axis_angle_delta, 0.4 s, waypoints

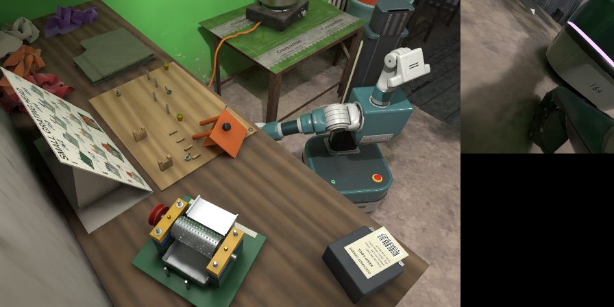R -143 -347 -3, 0 2 -100, 4 100 2, 3, tips 18 33 107, 18 58 108, 6 44 67, -10 40 60, -21 40 54. Base. Camera 991 -667 1556, -64 4 -77, 8 100 -2

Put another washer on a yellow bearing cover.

position: 0.0 -0.1 2.2; gripper: 0.0; thumb: 0.0 0.4 -0.3; index: 0.1 -0.5 -0.3; middle: 0.0 0.0 -0.3; ring: 0.0 0.0 -0.2; little: 0.0 0.1 -0.2
base: 0.0 0.0 0.0
